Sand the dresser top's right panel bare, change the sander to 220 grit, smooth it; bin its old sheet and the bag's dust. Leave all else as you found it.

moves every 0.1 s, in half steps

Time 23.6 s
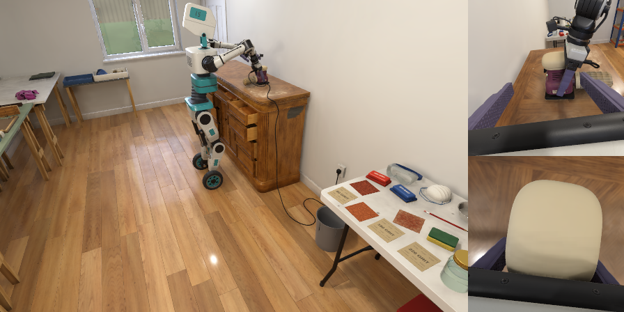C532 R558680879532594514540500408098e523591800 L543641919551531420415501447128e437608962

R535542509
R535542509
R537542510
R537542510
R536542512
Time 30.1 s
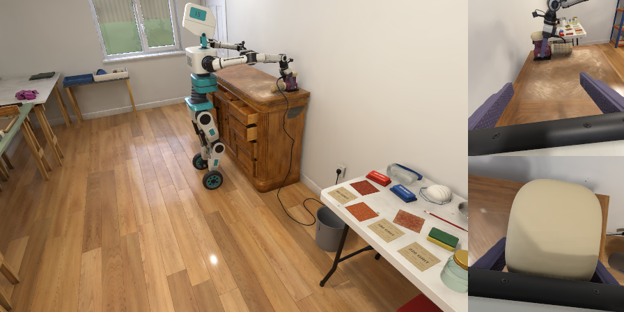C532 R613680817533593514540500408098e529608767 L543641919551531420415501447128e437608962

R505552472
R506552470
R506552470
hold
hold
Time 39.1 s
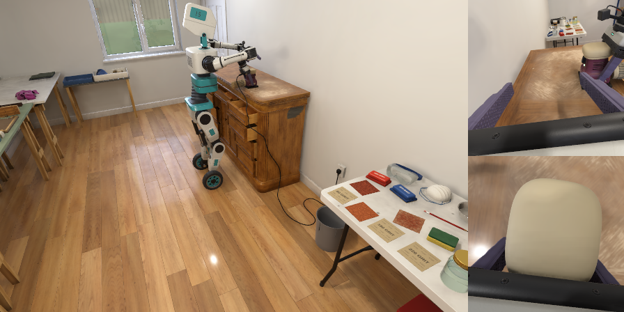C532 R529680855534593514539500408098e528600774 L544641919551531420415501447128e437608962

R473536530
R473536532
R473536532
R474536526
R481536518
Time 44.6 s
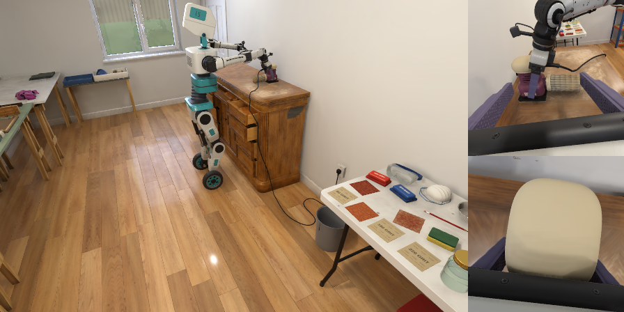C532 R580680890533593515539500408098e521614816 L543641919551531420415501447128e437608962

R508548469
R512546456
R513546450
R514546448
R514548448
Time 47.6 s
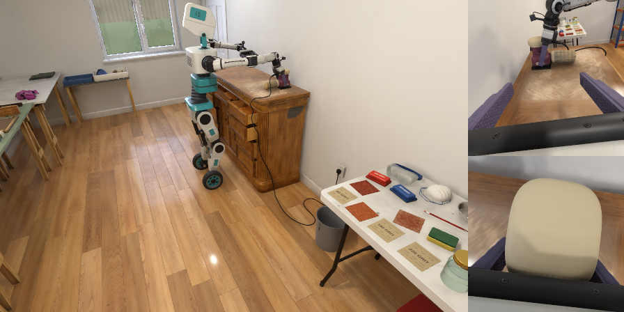C532 R602680838533593515540500408098e530614773 L543641919551531420415501447128e437608962

R515552450
R515552452
R515552450
R515552450
R515552450
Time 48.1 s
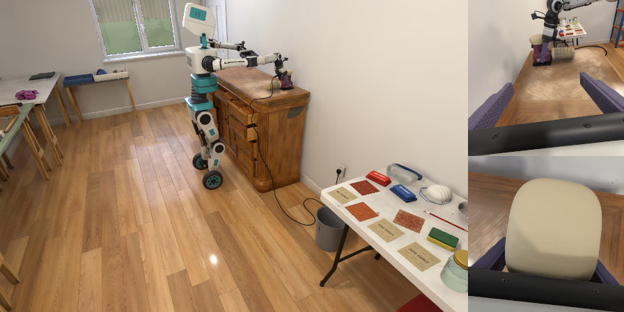C532 R606680830533593515540500408098e530614768 L543641919551531420415501447128e437608962

R515552450
R518552449
R522552448
R522552448
R522552448
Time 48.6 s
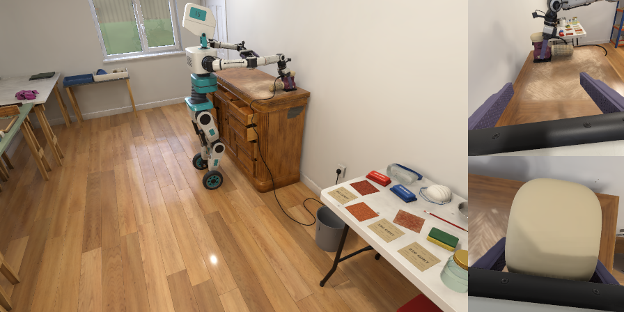C532 R611680821533593515540500408098e530615766 L543641919551531420415501447128e437608962

R520554449
R516554457
R509554467
R505552472
R506552470
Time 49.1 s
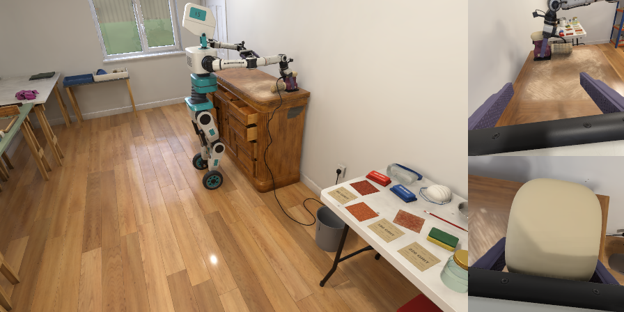C532 R614680817533593515540500408098e530616765 L543641919551531420415501447128e437608962

R506552469
hold
hold
hold
R506552470
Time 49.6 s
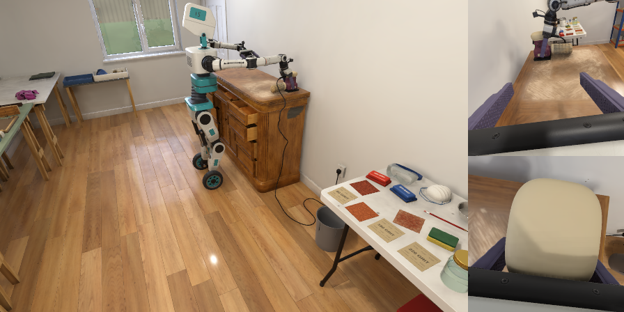C532 R614680817533593515540500408098e530616765 L543641919551531420415501447128e437608962

R501554471
R495554470
R484554467
R468554463
R461552461
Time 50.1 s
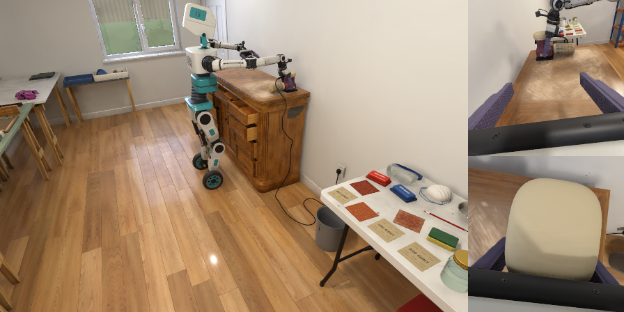C532 R609680815533593515540500408098e528615760 L543641919551531419415501447128e437608962

R462552463
R459552467
R455554466
R457552466
R459552468
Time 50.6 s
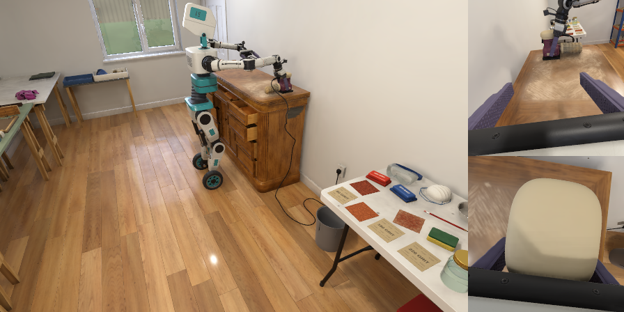C532 R600680811534593515540500408098e525615749 L543641919551531419415501447128e437608962

R461552469
R461552469
R461552469
R461552469
R461552469
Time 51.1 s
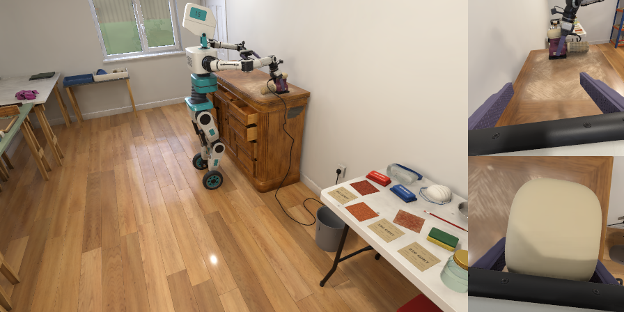C532 R591680807534593515540500408098e521615740 L543641919551531420415501447128e437608962

R461552469
R459552468
R459550468
R459550468
R461550469
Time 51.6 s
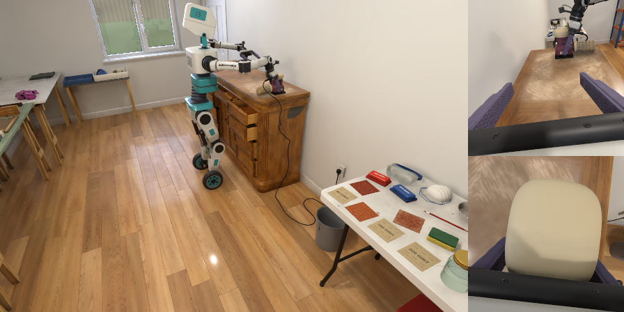C532 R582680803534593515540500408098e516615733 L543642919551531420415501447128e437608962

R461550469
R459548468
R459548468
R460548471
R460548473
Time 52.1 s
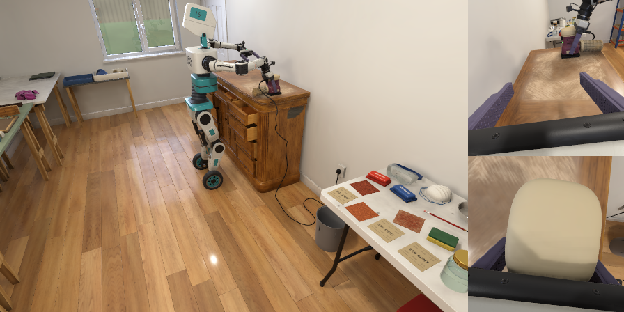C532 R574680798534593515540500408098e510616726 L544641919551531420415501447128e437608962

R458548472
R456546470
R454546469
R455546467
R455544466
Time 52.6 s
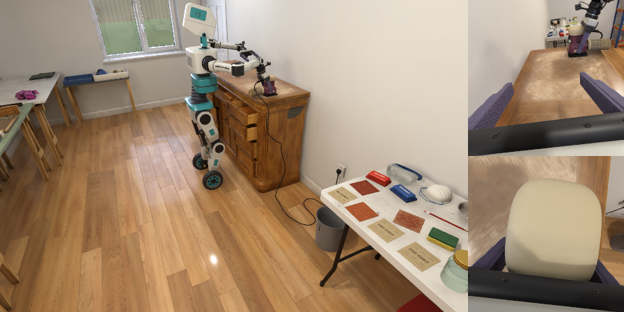C532 R564680793534593515540500408098e504617720 L544642919551531420415501447128e437608962

R455544466
R459544468
R467544477
R475542483
R479542486
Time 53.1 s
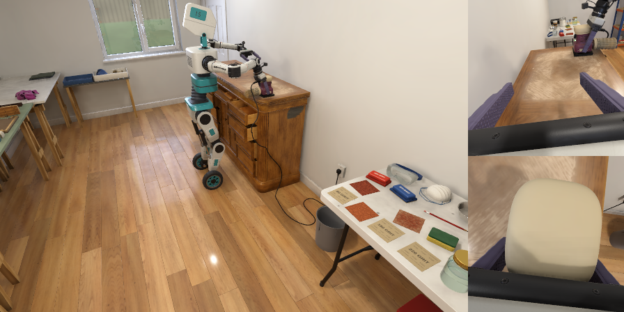C532 R558680789534593515539500408098e497618715 L544642919551531420415501447128e437608962

R481542487
hold
R488542489
hold
hold
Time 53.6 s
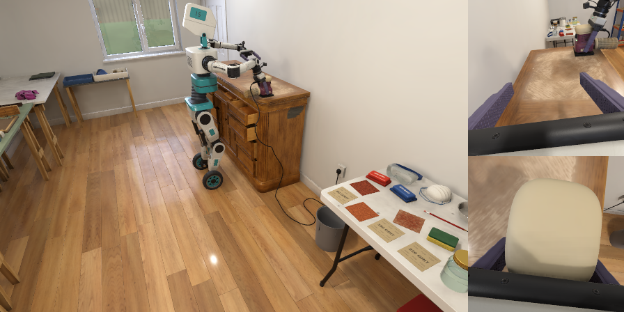C532 R557680789534593515539500408098e496618714 L543642919551531420415501447128e437608962

hold
R492542492
R493542494
R494542500
R489542510
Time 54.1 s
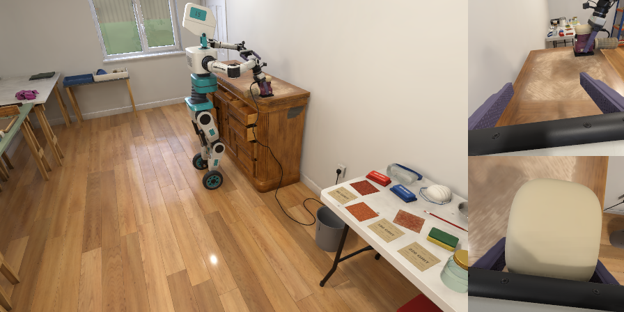C532 R557680789534593515539500408098e497618715 L543641919551531420415501447128e437608962

R486540523
R483540533
R482540537
R480540536
R480540536
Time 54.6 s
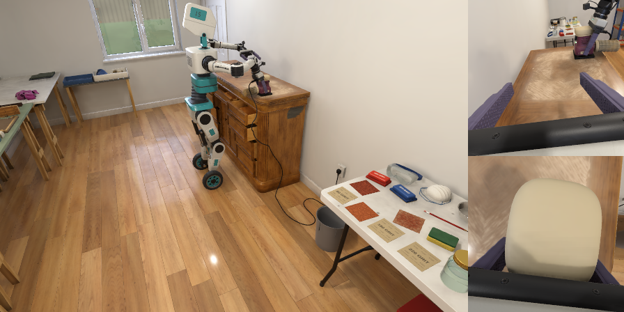C532 R554680799534593514539500408098e503617719 L544641919551531420415501447128e437608962

R480540536
R479540534
R477540531
R478540529
R478540529
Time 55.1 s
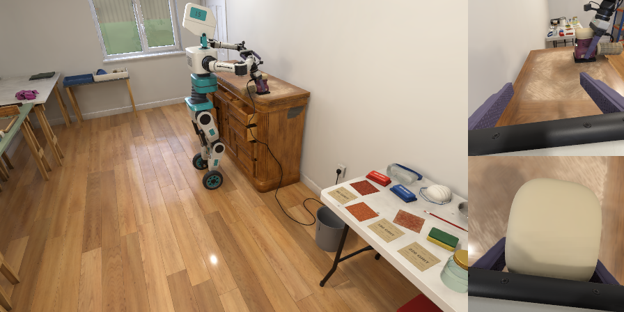C532 R551680808534593514539500408098e509617725 L544641919551531420415501447128e437608962

R478540529
R476538529
R476538529
R477540531
R478538529
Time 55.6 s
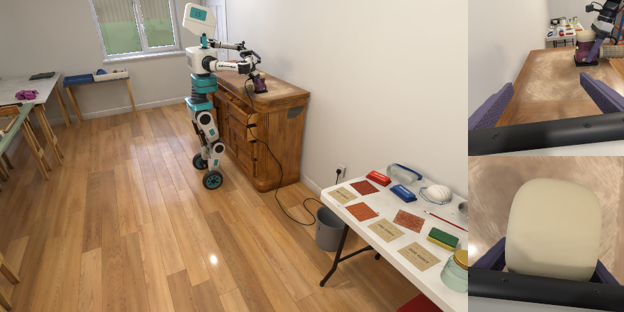C532 R547680816534593514539500408098e515617732 L544641919551531420415501447128e437608962

R478538529
R478538529
R478538529
R478538529
R478538529
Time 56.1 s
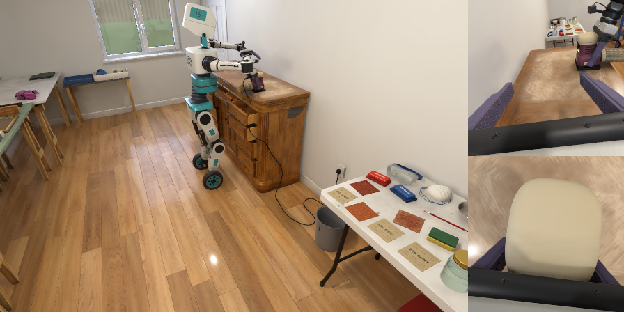C532 R543680825534593514539500408098e520616739 L544641919551531420415501447128e437608962

R478538529
R480538530
R480538530
R478538529
R478538529
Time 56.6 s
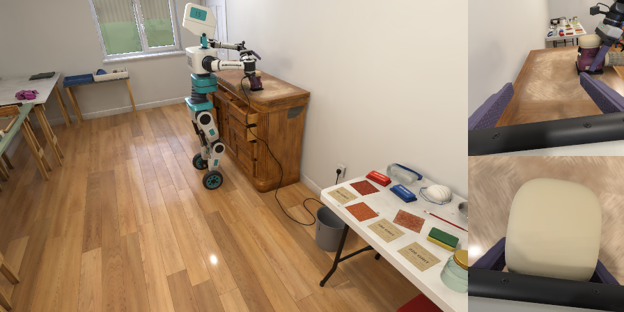C532 R539680834534593514539500408098e525617748 L544641919551531420415501447128e437608962

R478538527
R480538528
R480538530
R480538530
R478538529
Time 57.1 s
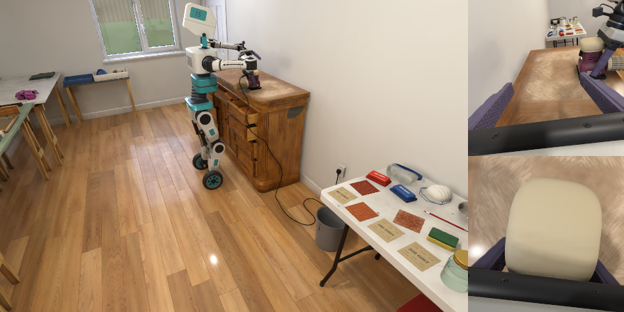C532 R536680842534593514539500408098e528617758 L544641919551531420415501447128e437608962

R478538529
R478538529
R480538530
R480538530
R478538529
